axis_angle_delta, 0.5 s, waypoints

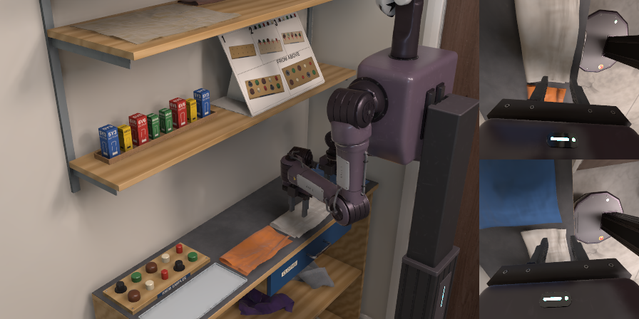R 345 -151 907, 1 -1 -100, -100 0 -1, 44. L 352 56 905, 0 -1 -100, -100 1 0, 44. Base. Camera -638 1442 1966, 60 -66 -45, -74 -67 -1

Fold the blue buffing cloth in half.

right position: 0.2 -1.0 -0.3; rotation: 0.86 0.52 -0.02 0.9
left position: 0.2 -1.1 0.0; rotation: 0.78 0.63 0.01 0.7
base: 1.3 -9.7 -9.9
